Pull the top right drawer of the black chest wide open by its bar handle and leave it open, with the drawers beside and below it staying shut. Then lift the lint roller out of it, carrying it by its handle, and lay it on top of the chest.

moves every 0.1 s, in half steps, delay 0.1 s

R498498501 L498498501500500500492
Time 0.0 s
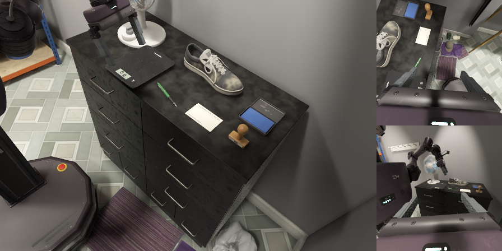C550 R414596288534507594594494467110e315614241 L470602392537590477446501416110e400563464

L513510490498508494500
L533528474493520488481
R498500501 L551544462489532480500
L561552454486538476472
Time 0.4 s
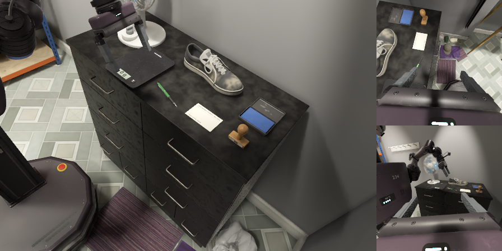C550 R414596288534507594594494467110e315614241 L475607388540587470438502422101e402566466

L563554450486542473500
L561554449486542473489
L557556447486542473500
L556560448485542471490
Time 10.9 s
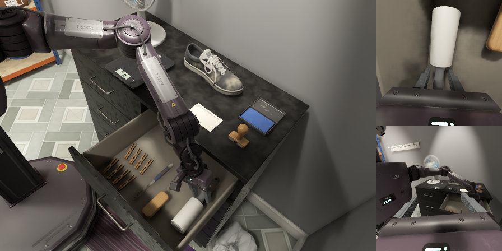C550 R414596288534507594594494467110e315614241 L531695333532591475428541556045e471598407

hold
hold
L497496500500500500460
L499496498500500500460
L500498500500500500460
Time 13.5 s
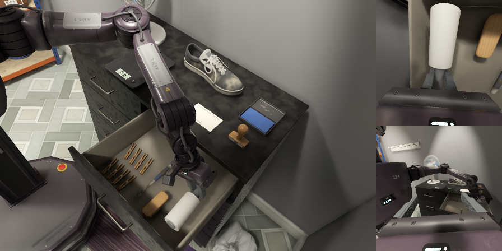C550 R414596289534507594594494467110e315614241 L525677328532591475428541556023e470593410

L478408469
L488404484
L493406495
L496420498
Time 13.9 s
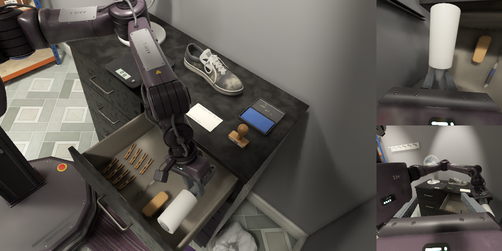C550 R414596288534507594594494467110e315614241 L521657322532591475428541556023e470585407

L497442500
L498468501
hold
hold
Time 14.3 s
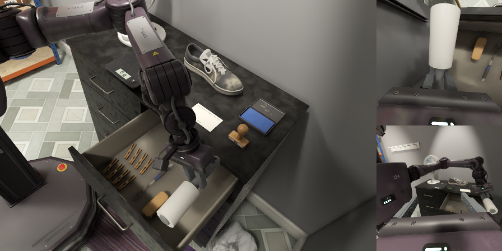C550 R414596288534507594594494467110e315614241 L521647322532591475428540557023e469580407

hold
L489492531490486497500
L481486563483472495500
L477480587478462495500
L475480597476458496500
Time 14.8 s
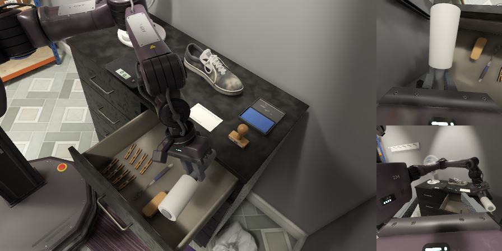C550 R414596288534507594594494467110e315614241 L520646328536589473424545546023e467582416

L473482601473456496500
L474480600473454496500
L475480601476454496500
L477480603475456494500
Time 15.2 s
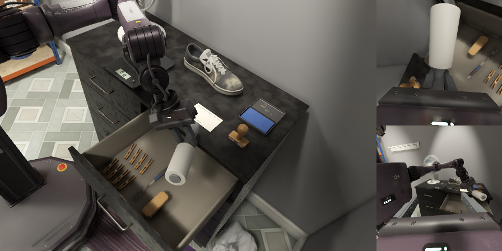C550 R414596289534507594594494467110e315614241 L514642350549582470416553509023e457590441

L481480605475456494500
L484482599476458496500
L492488573487470500500
L496494544500482503500
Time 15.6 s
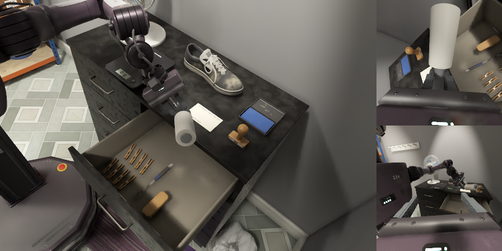C550 R414596289534507594594494467110e315614241 L511638373561575474421554470023e441601457

L500496528504488505500
L500496528505488506500
L499494531505488506500
L496496531502488506500e503486500
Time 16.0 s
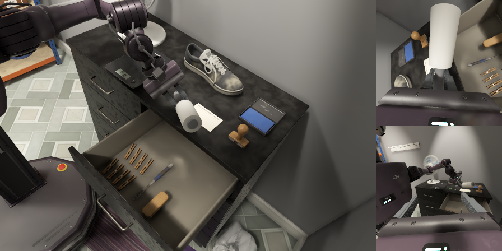C550 R415596288534507594594494467110e315614241 L511637381561577482424552462023e440601459

L496496531502490506500e498476504
Re503500500 L501496530505490506500e498466501
Re506500498 L507496528505488506500e503462498
Re506500498 L507500525505488506500e505464496
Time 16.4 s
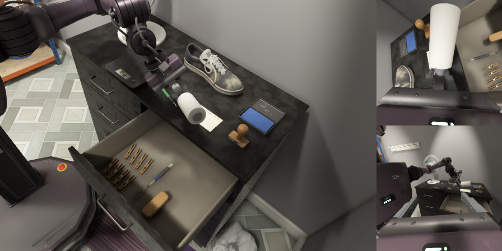C550 R414596289534507594594494467110e315614241 L511637389559580490425549457023e439597459

L508498527504488505500e502468496
L506498531505490506500e502464493
L506496531505490506500e504464492
L507496528505488506500e507472492
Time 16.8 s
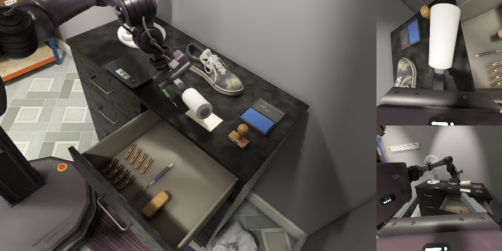C550 R414596288534507594594494467110e315614241 L514637395555584498426547452023e439589458

L511496527505488506500e510470487
L517500528506486508500e516470482
L522502528506486508500e521470475
L527504527506484508500e523472474
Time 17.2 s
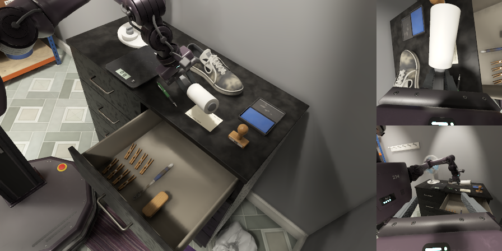C550 R414596289534507594594494467110e315614241 L517637401550586506428545447023e441581456

L527504527506484508500e525472470
L524504527505484509500e524468466
L525512529506482511500e525454455
L529524530510480513500e532442437
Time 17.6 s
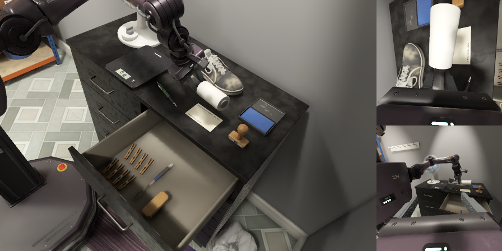C550 R415596289534507594594494467110e315614241 L523639407542589516432543441023e445574450

L532530528510478513500e538442422
L527534524509482511500e534458424
L516538518505488506500e526478443
L509536511502494503500e518494465
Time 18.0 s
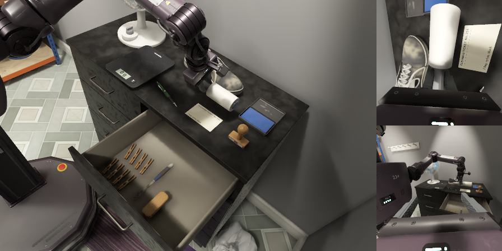C550 R415596288534507594594494467110e315614241 L531645412529591528438541433023e452563435

L501528507e512502483
L497516502
L496506501
hold
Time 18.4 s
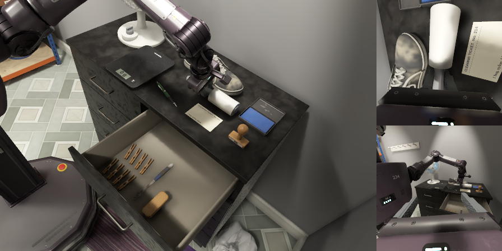C550 R414596289534507594594494467110e315614241 L532652414528591530439541432023e454563431

hold
hold
L496502501500500500520
hold
hold
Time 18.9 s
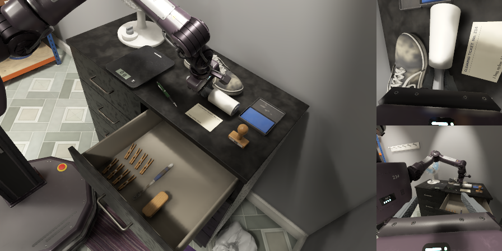C550 R414596288534507594594494467110e315614241 L532652414528591530439541432023e454563431

hold
hold
hold
L494488499
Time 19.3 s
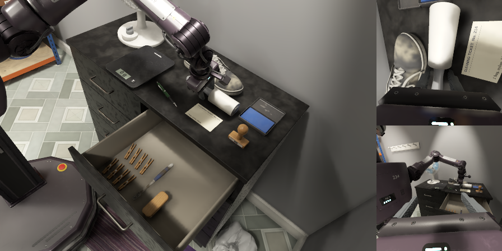C550 R415596288534507594594494467110e315614241 L532652414528591530439541432043e455563431

L491472495
L488452489e489466480
L484432487e482450474
L482418484e476444470
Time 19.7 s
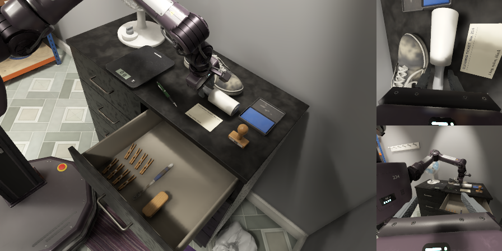C550 R415596289534507594594494467110e315614241 L531647413528591530439541432043e453559430

L482410484e475448471
L483416485
L486434488
L489456493
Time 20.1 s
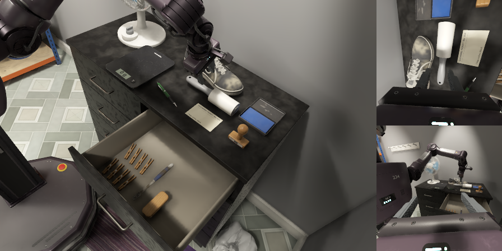C550 R414596288534507594594494467110e315614241 L528629409528591530439541432043e446549426

L496478498
hold
L498500501
hold
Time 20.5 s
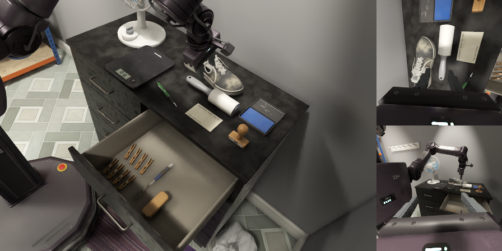C550 R414596288534507594594494467110e315614241 L527623408528591530439541432043e445546425

hold
hold
hold
hold
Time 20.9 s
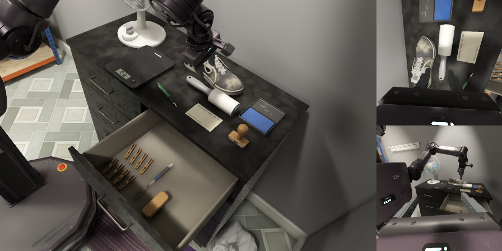C550 R414596288534507594594494467110e315614241 L527623408528591530439541432043e445546425

hold
hold
hold
hold
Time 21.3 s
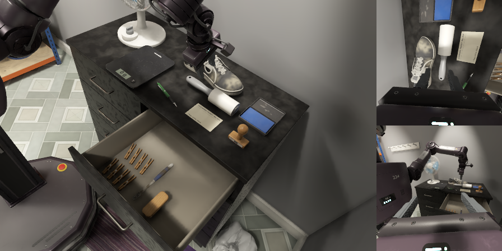C550 R414596288534507594594494467110e315614241 L527623408528591530439541432043e445546425

hold
hold
hold
hold
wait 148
done
